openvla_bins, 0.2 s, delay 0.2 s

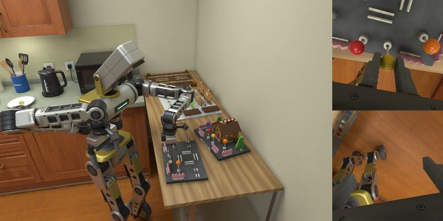R -231 178 917, 3 86 51, -49 46 -74, 110. L 21 212 1229, 2 86 51, 10 51 -86, 23. Base. Camera 914, -3 -86 -51

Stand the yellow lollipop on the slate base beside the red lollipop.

128 128 128 128 128 128 255 128 135 132 128 128 128 45 128 128 128
